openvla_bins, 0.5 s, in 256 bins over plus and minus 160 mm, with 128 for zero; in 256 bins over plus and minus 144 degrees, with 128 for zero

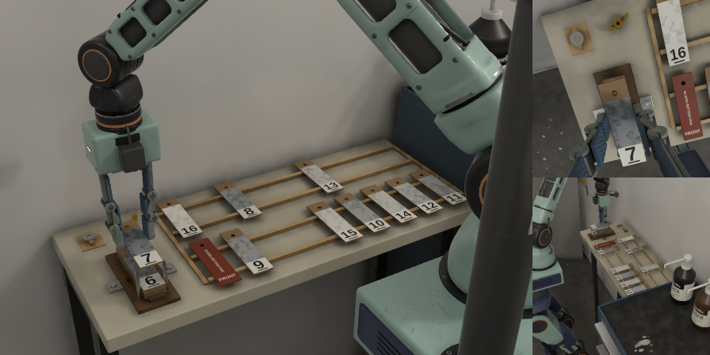R -204 78 1132, 1 86 52, 88 -26 40, 35. Base. Camera 738, -1 -86 -51

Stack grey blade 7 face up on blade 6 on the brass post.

128 136 133 128 128 128 47 128 128 128
